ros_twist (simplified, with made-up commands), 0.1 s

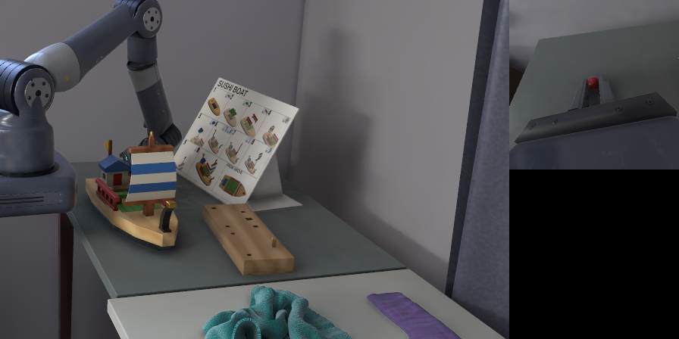R 422 383 19, -19 78 -60, 97 24 0, 20. Base. Camera -253 -1737 689, 43 86 -28, 90 -43 8

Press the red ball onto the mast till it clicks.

twist: {linear: {x: 0.000, y: -0.004, z: 0.040}, angular: {x: 0.00, y: 0.00, z: 0.00}}
gripper: {position: 0.000}
cmd_vel: {linear: {x: 0.000, y: 0.000}, angular: {z: 0.00}}
